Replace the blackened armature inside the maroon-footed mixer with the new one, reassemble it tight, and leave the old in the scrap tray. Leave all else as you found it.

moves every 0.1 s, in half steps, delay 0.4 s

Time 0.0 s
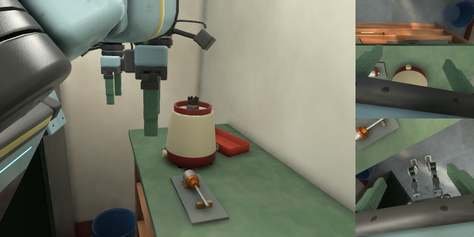C518 R490537355500600500504500400110e468504285 L452549440499600500495500600110e389509482

hold
R500494500e506504501 L500496500e505502505
R498482500e515508503 L498484500e511502512
R498468500500500498500e518502506 L498468500500500498500e514492515
R498454500e514490509 L500454500e511476512
R498442500e507478511 L498444500e507462505
R498442500e501472512 L498444498e502456502
R498450500500500498500e498470509 L498450498e500456500
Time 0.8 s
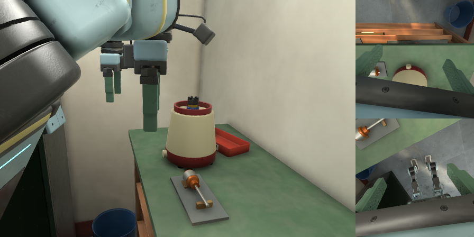C518 R490534355500600500504500400110e470505285 L452546440500600500495500600110e390509483

R498458500e497470505 L498458500500500498500e498456500
R498456500e495466503 L500458500e494452499
R498454500e491462504 L500456500e493448497
R500458500e489464505 L500458500e495448497
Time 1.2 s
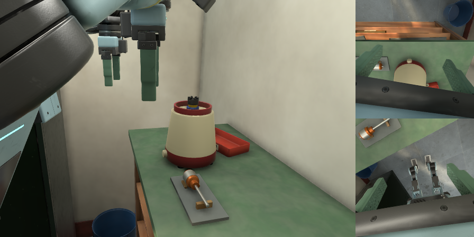C518 R489522355501600500504500400110e471501288 L451534440500600500495500600110e392502484

R500462500e489468505 L500460500e495448497
R502466500e487470505 L502464500e495444495
R504478501500500502500e484472503 L504474501500500502500e495444495
R508494500501500504500e490486502 L506490501501500504500e501462496
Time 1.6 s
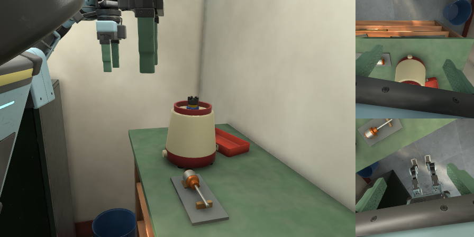C518 R489512355502600500504500400110e470493289 L451525440501600500495501600110e391492484

R508506500 Le506488499
R506510499 L504506501
hold
hold
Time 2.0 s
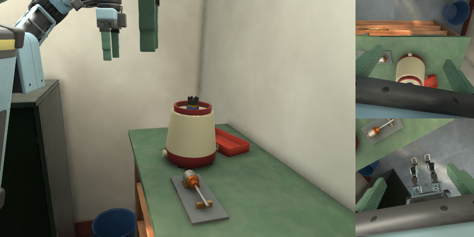C518 R489505355501600500504500400110e467486291 L452518440500600500495500600110e389480483

L496496499
B500501501
B503506503
B506512506
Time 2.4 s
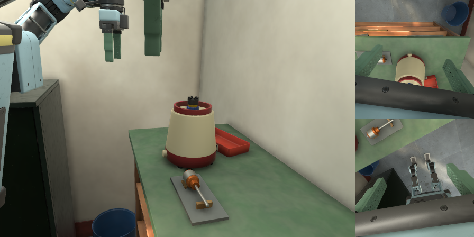C518 R490507355500600500504500400110e467487291 L453519440499600500495500600110e391479483

B509519510
R502500508 B511525513
B513530515
B514533516
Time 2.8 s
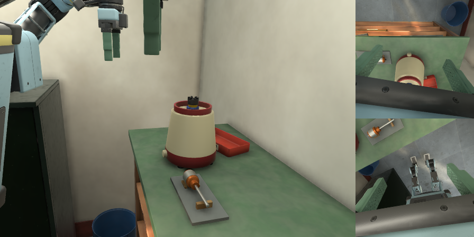C518 R490507357500600501504501400110e467487292 L452518441500600500494500600110e390479484

B515535518
B515535518
B515533517
B513530515
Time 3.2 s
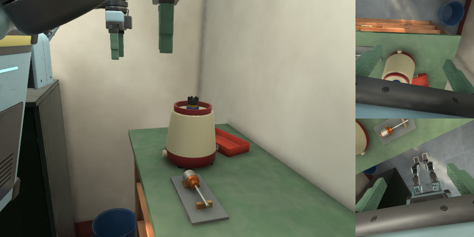C518 R495507373500600500508500400110e473487305 L453518456499600500490500600110e389479494

B511526513
B509520511
B507514508
B503507504
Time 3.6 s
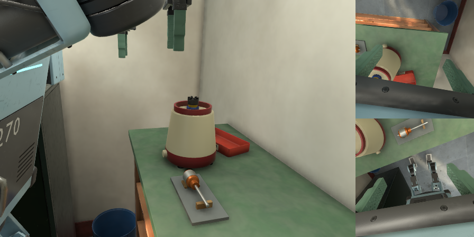C518 R499507394500600500513500401110e481487325 L453518475499600500485500599110e387479510

hold
B500500500
B501501500
B501503501
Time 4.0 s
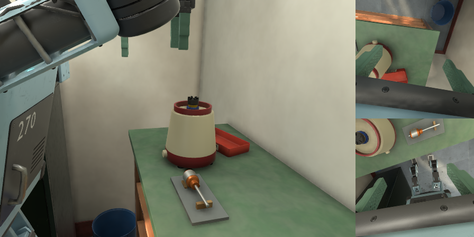C518 R501507406500600500516500401110e486486338 L452518485499600500482500598110e386479519

B502504502
B502505503
B503505503
B503506503
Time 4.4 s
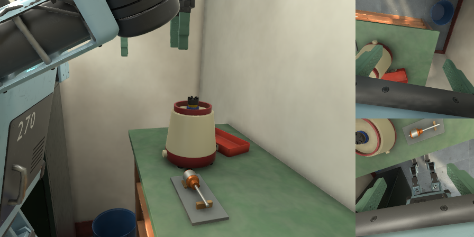C518 R501507405500600500516500401110e486486339 L452518485500600500482500598110e386479520

B503507503
B503507503
B503508504
B504508505
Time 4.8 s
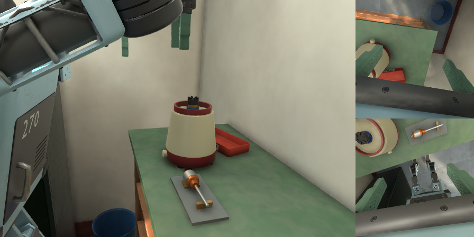C518 R501507409500600500517500401110e487486341 L452518488500600500481500598110e385479522

B504509505
B504509504
B504509504
B504509505
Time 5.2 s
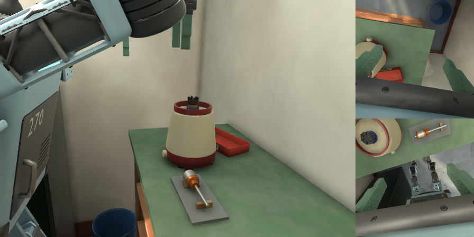C518 R502507414500600500518500402110e488486346 L452518492499600500480500598110e385479525

B504510505
B505510505
B505510505
B505510505
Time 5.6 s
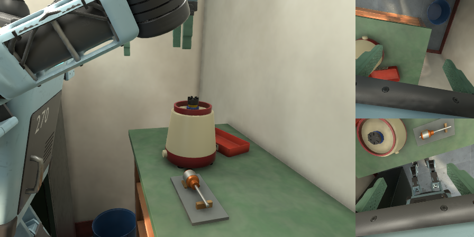C518 R502507419500600500520500402110e489486351 L451518497499600500479500598110e384479529

B504510505
B504510505
B504509505
B504509505
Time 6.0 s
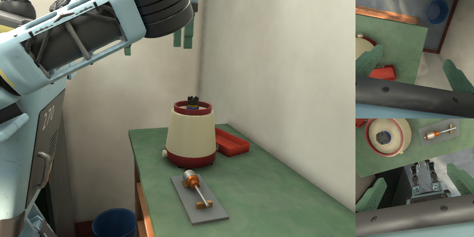C518 R503507425500600500521500402110e491486357 L451518502499600500478500597110e383479533

B504508505
B504508504
B503508504
B503507503
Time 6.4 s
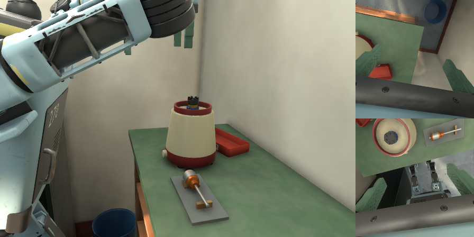C518 R503507431500600500523500403110e493486363 L450518508500600500476500597110e382479538

B503506503
B503505503
B502505503
B502504502
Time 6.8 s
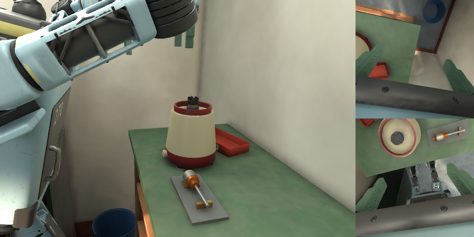C518 R504507436500600500524500403110e494486368 L450518512499600500475500597110e381479541

B501503501
B501502501
hold
hold
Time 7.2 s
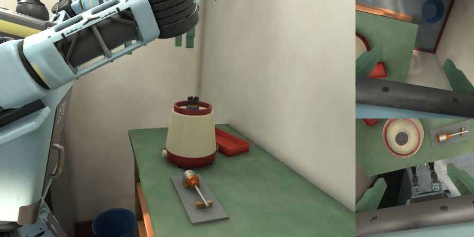C518 R504507440500600500525500403110e495486371 L449518515499600500474500597110e380479544

hold
hold
hold
hold
hold
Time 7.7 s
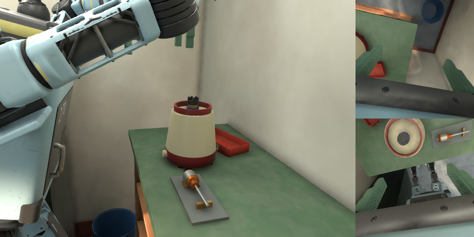C518 R504507441500600500525500403110e495486373 L449518516499600500474500597110e380479544

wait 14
L500500502498496498500
L501502506493492497500
L502504510489488496500e488518509
L505506511484482493500e484522510
L505508513478476493500e481532515
L508510517474472492500e479542517
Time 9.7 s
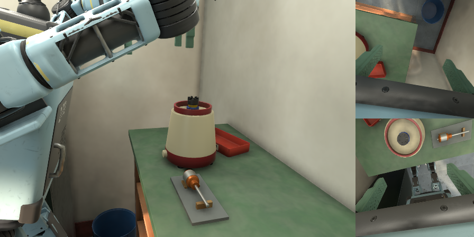C518 R504507441500600500525500403110e495486373 L449518516500600499473501596110e379479545

L510514518468468493500e480550519
L516516517464466494500e482560522
L520516516459464493500e484566522
L526522515456464495500e490570521
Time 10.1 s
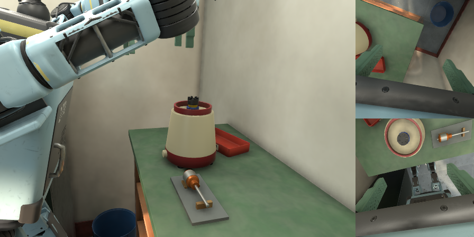C518 R504506441500600500525500403110e495486373 L450519518505599488461513591110e376484547

L531524511452464498500e498578521
L541524507449464501500e506580519
L547526500448468504500e518584516
L554528492446472508500e528588514
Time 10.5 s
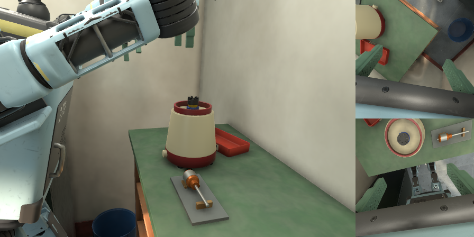C518 R504506441500600500525500403110e495486373 L453523521516592465441538572110e372497552

L562526482447474510500
L568524475448478514500e551574507
L572518464449484518500e556556502
L575518452449486522500e565554498
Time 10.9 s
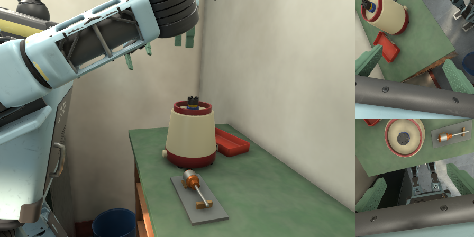C518 R504507441500600500525500403110e495486373 L462528523528574439427557536110e374514556

L580522443452490525500e574556494
L577514440461494525500e576542491
L573510432465498526500e579534487
L566506428471502525500e579524485
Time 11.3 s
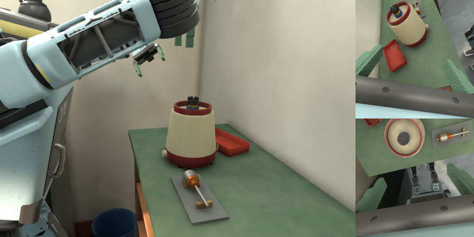C518 R504506441500600500525500403110e495486373 L475532517533550420417557501110e384530557

L561504425475502526500e574514482
L555506426481502527500e569510480
L548500430484504522500e564502482
L541502436488504521500e557498481
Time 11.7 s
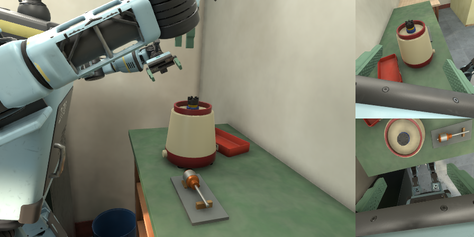C518 R504507441500600500525500403110e495487373 L492536504529529409408536482110e401541555

L534500443492502518500e547496483
L526498451495502515500e540494485
L518504461497502513500e532496487
L514500472498502509500e523494491
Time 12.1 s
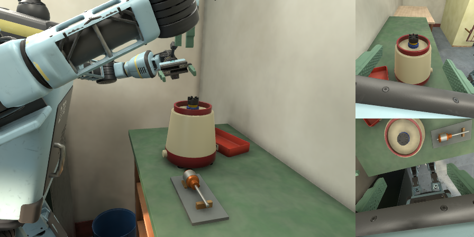C518 R504507441500600500525500403110e495486373 L504536488522520404403515481110e417543551

L508500482
L502502491498500502500
hold
hold
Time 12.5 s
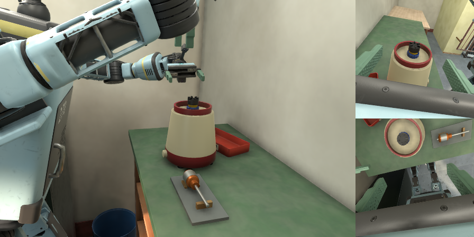C518 R504507441500600500525500403110e495487373 L509537477517518403402502483110e426542548

hold
R505514503500510500460e499496496 L502508491500500500466
R508532508500524500460e498492492 L505520478
R516556517500544500460e496488493 L508536461
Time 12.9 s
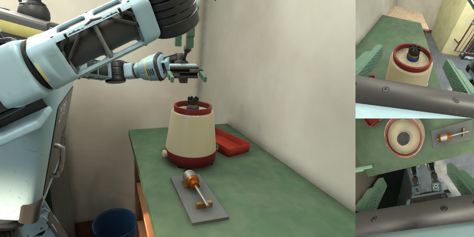C518 R504507441500600500525500403110e495486373 L510536475517517403401500483110e428541547

R524576523500560500463e495490497 L510546453
R526586525500568500500e501506506 L509538459502500500500
R526588527502570500500e506518509 L506524472
R526590527502568500500e512532516 L503514487
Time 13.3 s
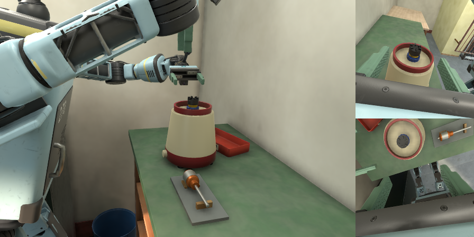C518 R505511442500600500513500401082e495486372 L511539472517517403401500483082e428542546

R524584525500566500500e511536520 L501506496
R516562519500550500500e506524517
R511542512500532500500
R505520505502516500500
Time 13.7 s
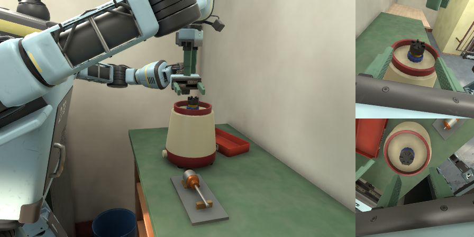C518 R511530447500600500463500407052e495486373 L513547464516518403401500483076e431546544

hold
R500500500500500500500
hold
R500500500
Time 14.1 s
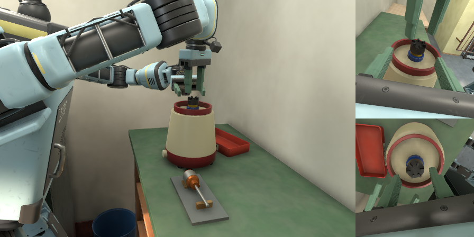C518 R514542451500600500435500424052e497492376 L513547464517518403401500483076e432546543

R500502498 L500502498
R499512496 L497504488
R499524496 L495510479
R499532496 L494516475
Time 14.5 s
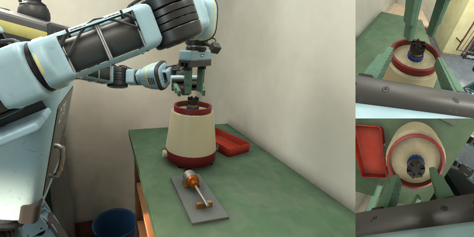C518 R515542451500600500435500424052e497493377 L513546464517518403401500483076e431546543

R502534498 L494518475498500500500
R500528500 L497518484
R500520500500500498460 L499518494
R500508500500500498460 L500516502
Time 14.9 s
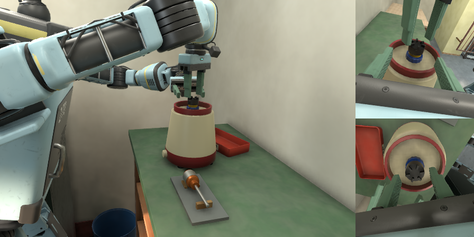C518 R514546451500600500435500424052e497494376 L512548461516518403401500483076e432547543

R500504500500500500460 L500522502
R500502502500500500490
R500502502498500500490 L500522500
R502502502498500500490
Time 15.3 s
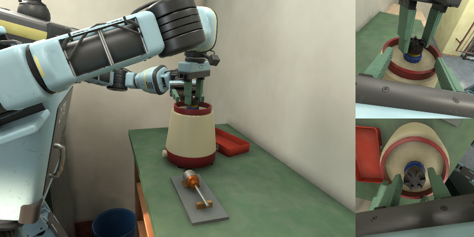C518 R514551450501600500435500424039e499496375 L511550458516516403401500483076e432549542

hold
hold
hold
hold
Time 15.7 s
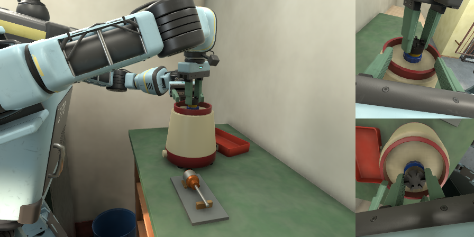C518 R514551450501600499435500424035e499496376 L511551458517515402401499483076e432550542

R502494500
R502486500
R502478502
R500472502
R500462502
R505456497500502500500
R520472481500512500500
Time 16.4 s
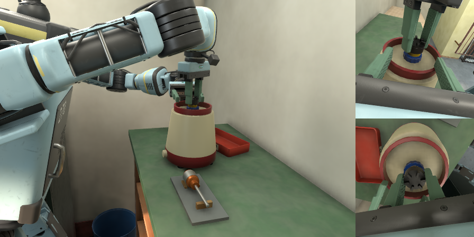C518 R514550450500600499435500424035e498496376 L511551458517514402401499483076e432550542

R541494462500526500500
R559514444500536502500
R569528433500544500500
R575534430500546500500
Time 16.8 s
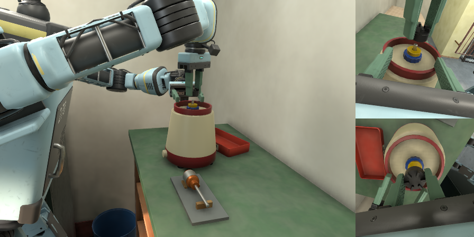C518 R514543450501600499434500425035e497493376 L511551458517514402401499483076e432550542

R575534430500548500500
R574536428500548500500e508512453
R572536429500546498500
R571536431500546498500
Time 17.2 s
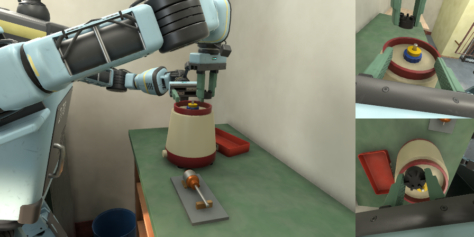C518 R525545439500600499418500443035e500494367 L511551458517514402401499483076e432550542

R568544436500548500500
R560552446500548500500
R548562457500546498500
R532576470500546498500
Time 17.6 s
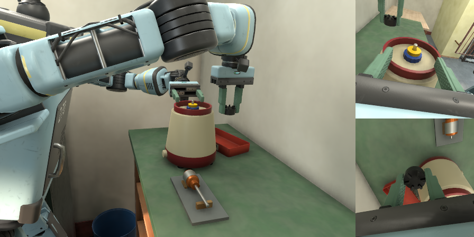C518 R541552424500600500403500475035e502497358 L511551458517514402401499483076e431550542

R522586481500548500500
R512596491500548500500
R505602497500546500500
R500602500500540500500
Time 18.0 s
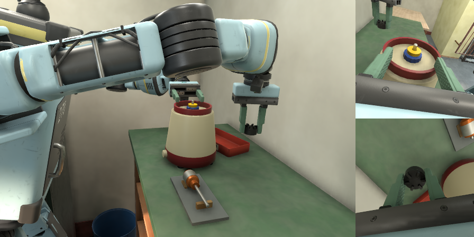C518 R553563412500600499401500510035e504504353 L511551458517514402401499483076e431550542

R500594502502532498500
R502570502502518498500
R502546502
R502528502
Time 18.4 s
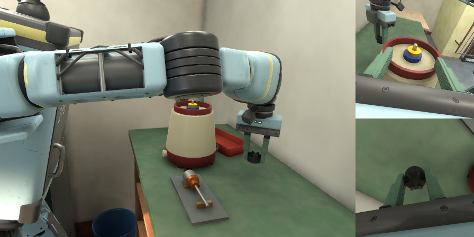C518 R556583409500600499410500544035e506514353 L511551458517514402401499483076e432550542

R500518500
R500510500
hold
hold
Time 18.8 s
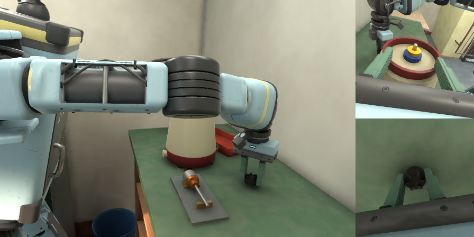C518 R556599409501600500418501558035e506522354 L511551458517514402401499483076e431550542

R500502500
R500500500500500500517
hold
hold
hold
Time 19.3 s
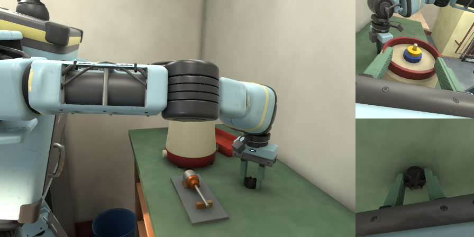C518 R556600409501600500418501557035e506523355 L511551458517514402401499483076e432550542

R502496502
R502474502e500480502
R502448502498500500494e500464498
R502420500498504500500e498452492
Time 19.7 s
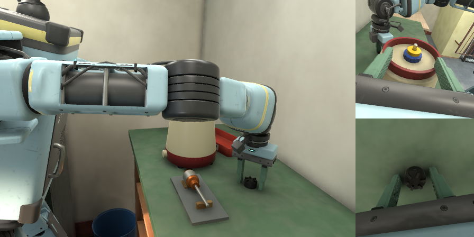C518 R556600409501600500418501557052e506523354 L511551458517514402401499483076e432550542

R500404500500508502500e496448491
R502392502500512500500
R498396502500512500500
R489406513500510502500
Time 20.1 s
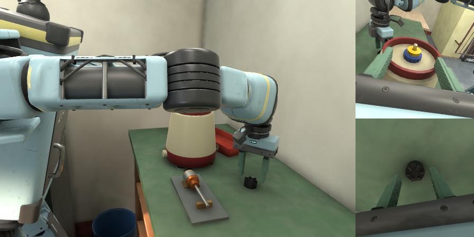C518 R556593409501600499418501558046e506519354 L511551458517514402401499483076e431550542

R480412523500510502500
R467428536500512500500
R455440547500512500500
R443452558498512500500
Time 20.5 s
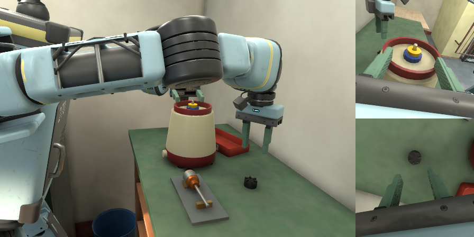C518 R555570409501600500423501564046e505507352 L511551458517515402401499483076e432550542

R434460570500510500500
R428466573500510500500
R428470573500512502500e483468545
R429468575500512502500
